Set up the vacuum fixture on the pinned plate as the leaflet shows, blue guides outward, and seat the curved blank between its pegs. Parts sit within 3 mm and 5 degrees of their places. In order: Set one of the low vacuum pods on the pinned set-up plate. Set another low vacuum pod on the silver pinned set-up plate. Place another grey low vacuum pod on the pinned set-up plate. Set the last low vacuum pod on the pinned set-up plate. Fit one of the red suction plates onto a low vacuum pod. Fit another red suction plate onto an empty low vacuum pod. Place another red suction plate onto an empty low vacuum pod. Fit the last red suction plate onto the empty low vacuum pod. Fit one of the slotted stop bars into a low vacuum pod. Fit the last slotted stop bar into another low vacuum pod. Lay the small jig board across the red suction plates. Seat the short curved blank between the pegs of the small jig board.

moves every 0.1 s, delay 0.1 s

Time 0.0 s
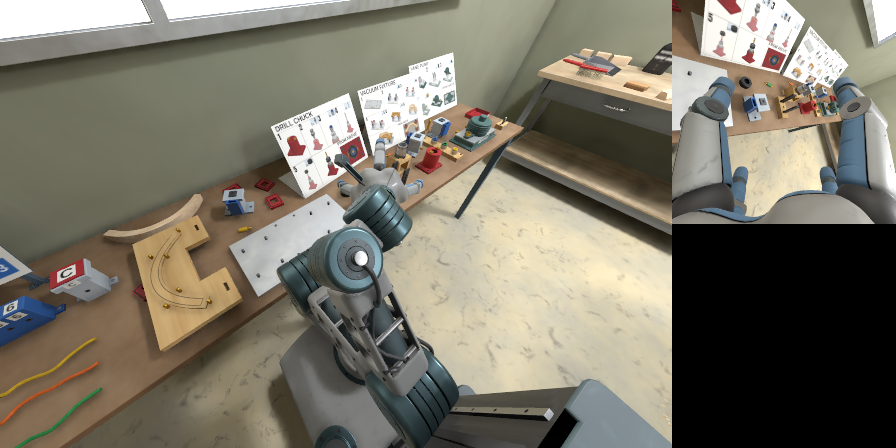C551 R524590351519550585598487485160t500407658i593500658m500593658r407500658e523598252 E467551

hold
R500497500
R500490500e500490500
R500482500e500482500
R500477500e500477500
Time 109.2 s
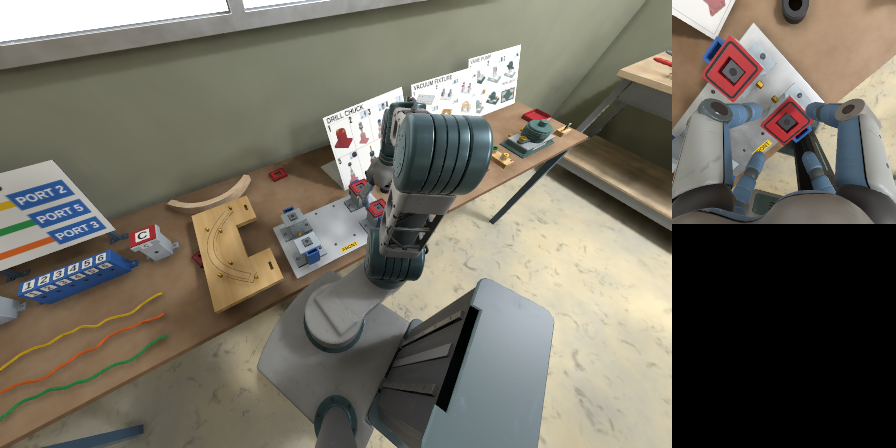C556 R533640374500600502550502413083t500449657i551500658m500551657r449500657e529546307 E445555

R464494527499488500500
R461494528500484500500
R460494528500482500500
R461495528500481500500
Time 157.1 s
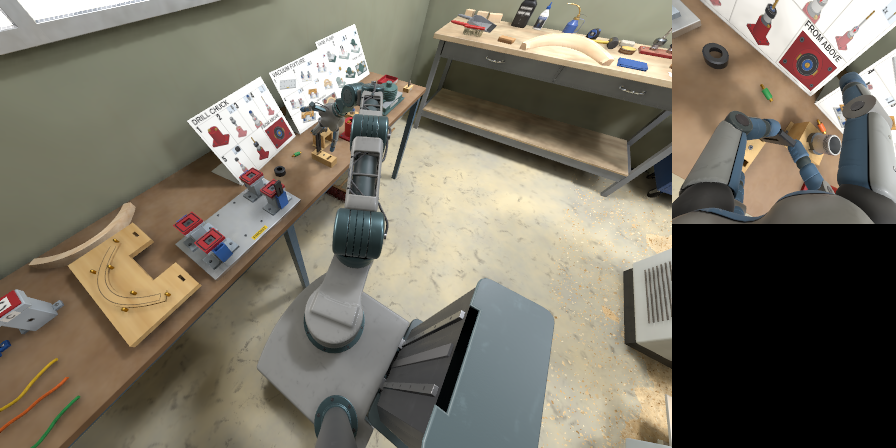C556 R480641472446575539559500581022t500480656i599500655m500521656r400500655e520588380 E445555

hold
Rr502500501
R499498498
R494494490e503484488
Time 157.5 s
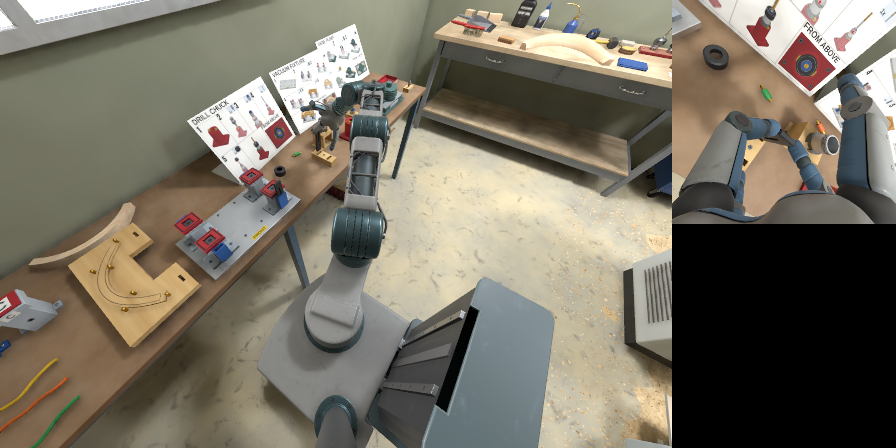C556 R480641471446575539559500581022t500480656i598500656m500521656r402500656e520587379 E445555

R488490480
R482485468
R476484459
R473483453
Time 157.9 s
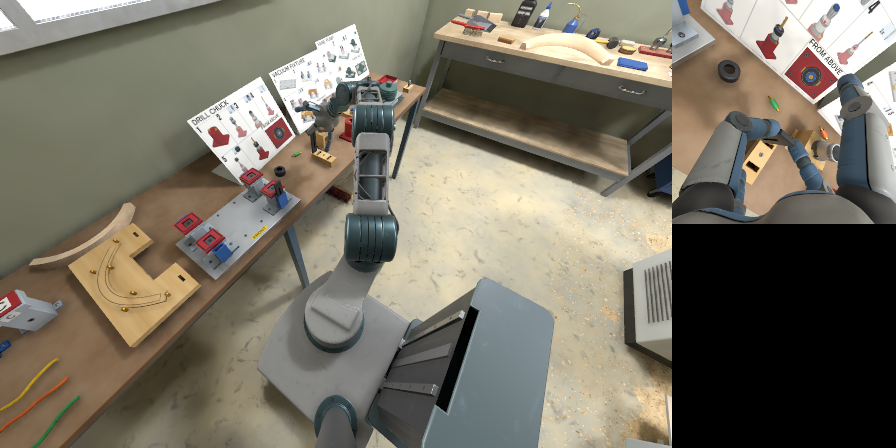C556 R472636459446574539559500581022t500480656i598500656m500521656r403500656e519572367 E445555

R473482452
R473483452
R472483452e495475459
R473483453e496479460
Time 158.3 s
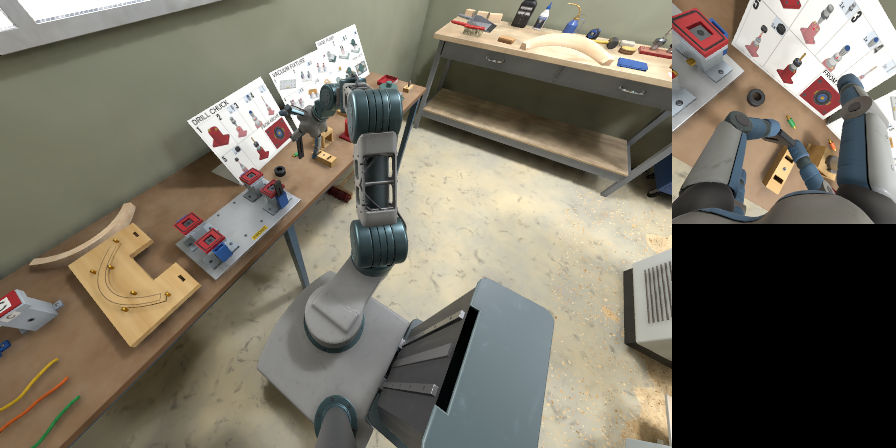C556 R460628439446574540559500581022t500480656i598500656m500521656r403500656e516558350 E445555

R474482453e496480462
R473483453500500499500e497482462
R473483453
R474483452
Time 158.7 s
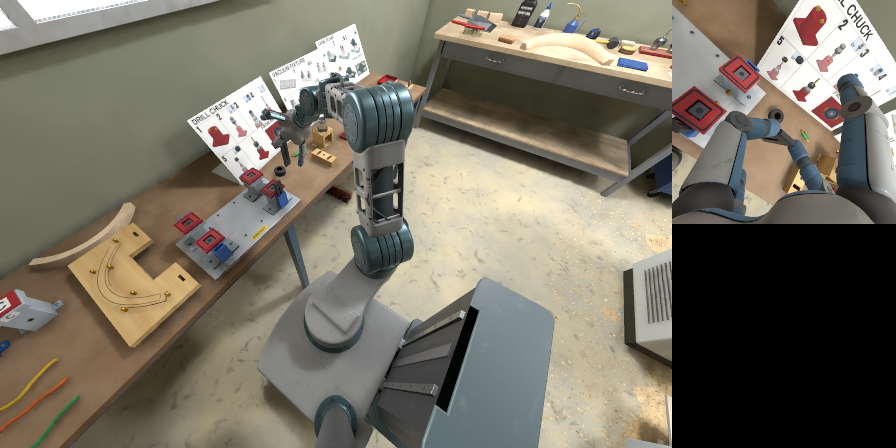C556 R449621419447574541560499580022t500480656i598500656m500521656r403500656e515550333 E445555

R474484452499500500500
R474486452
R474487451
R474488450
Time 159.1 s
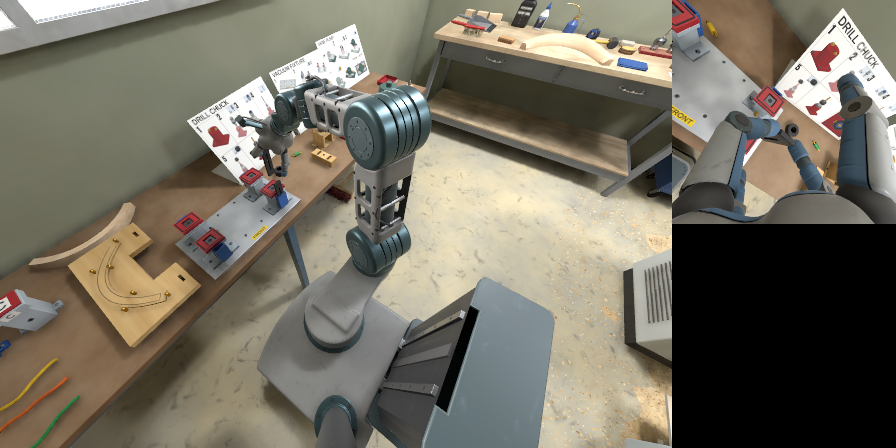C556 R437615398447574540560499580022t500480656i598500656m500521656r403500656e517546319 E445555

R475490450
R475494450
R475497449t500517491i499500500m500471482
R475500449
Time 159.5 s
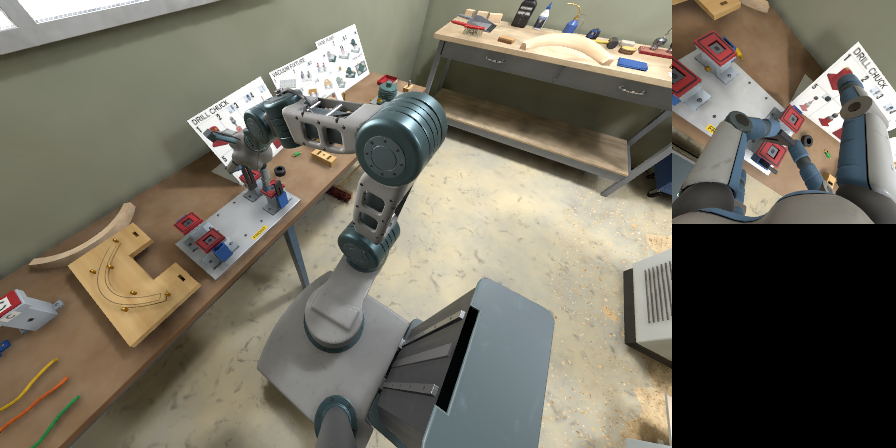C556 R426612377447574540560499580022t500480656i598500656m500521656r403500656e521546314 E445555

R476503449
R476507449500501499500e490499512
R476510450
R477512449
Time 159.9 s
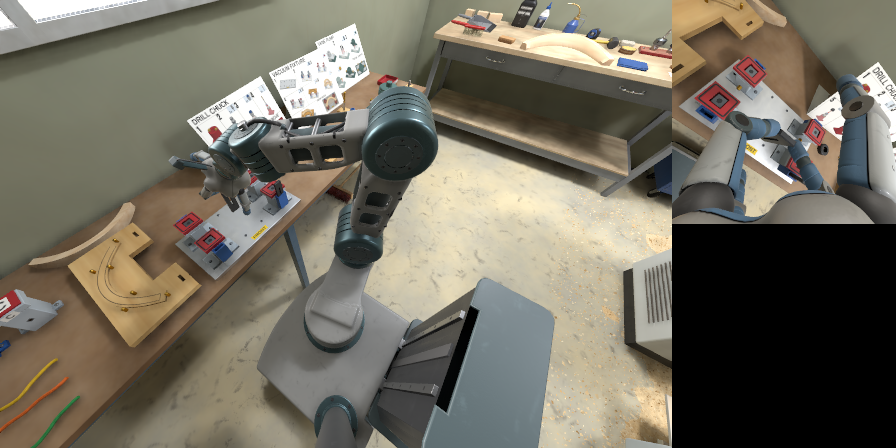C556 R416615355448575541561499580022t500480656i597500656m500521656r403500656e517546319 E445555

R477515451
R480517456
R483516462
R489516476
